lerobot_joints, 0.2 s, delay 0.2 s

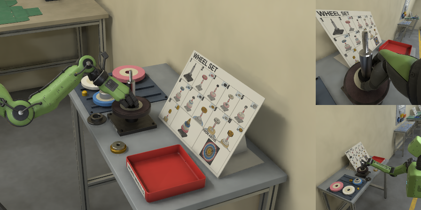R joints 29 36 87 -84 92, 611 -499 89, 54 1 -84, 2 -100 0, 35, tips 15 12 125, 15 80 126, 6 43 74, -10 40 66. Torso joints 628. Base. Camera -338 -1612 930, 61 62 -50, 72 -69 2
{"j1.pos": 28.7, "j2.pos": 36.4, "j3.pos": 87.4, "j4.pos": -83.5, "j5.pos": 91.7, "grip.pos": 36, "thumb_x.pos": 15.0, "thumb_y.pos": 11.9, "thumb_z.pos": 124.7, "index_x.pos": 14.8, "index_y.pos": 80.1, "index_z.pos": 125.8, "middle_x.pos": 6.3, "middle_y.pos": 43.4, "middle_z.pos": 74.2, "ring_x.pos": -10.2, "ring_y.pos": 40.3, "ring_z.pos": 66.1, "t1.pos": 628.1, "forward.pos": 0.0, "left.pos": 0.0, "turn_left.pos": 0.0}

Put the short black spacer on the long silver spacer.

{"j1.pos": 30.1, "j2.pos": 36.6, "j3.pos": 88.6, "j4.pos": -86.2, "j5.pos": 91.3, "grip.pos": 19, "thumb_x.pos": 16.1, "thumb_y.pos": 28.2, "thumb_z.pos": 123.1, "index_x.pos": 16.5, "index_y.pos": 63.1, "index_z.pos": 123.4, "middle_x.pos": 6.3, "middle_y.pos": 43.5, "middle_z.pos": 68.9, "ring_x.pos": -10.2, "ring_y.pos": 40.4, "ring_z.pos": 60.8, "t1.pos": 628.2, "forward.pos": 0.1, "left.pos": 0.0, "turn_left.pos": 0.0}
